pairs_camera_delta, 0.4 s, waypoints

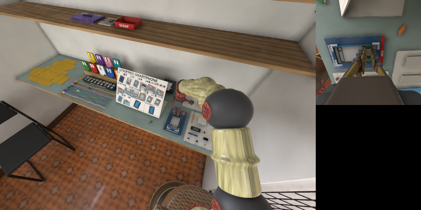R 149 57 913, 0 61 80, 38 -73 56, 17. Camera 1609, 0 -61 -79

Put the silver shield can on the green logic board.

position x=-1 y=+3 z=+4 rotation rx=+0.1 ry=+0.1 rz=+0.0 grip=-3
